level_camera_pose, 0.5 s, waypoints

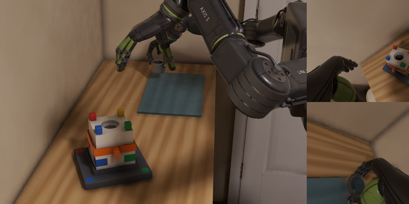R 23 733 1906, 1 100 2, -76 -1 65, 52, tips 15 14 125, 24 81 126, 6 82 125, -10 43 56, -22 42 51. L -13 414 1063, 0 100 0, 99 0 -12, 96, tips 15 12 123, 21 -106 124, 4 -106 125, -13 -107 122, -28 -104 102. Base. Camera 823, 0 43 90, 100 0 0
R506683726501600502424499565052t500500500i500500500m500500500r500500500l500500500 L497604516500600500599500488096t500500500i500500500m500500500r500500500l500500500 B500500500

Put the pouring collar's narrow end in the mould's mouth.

R499675697500600502413500550037t503535491i498481497m500482496
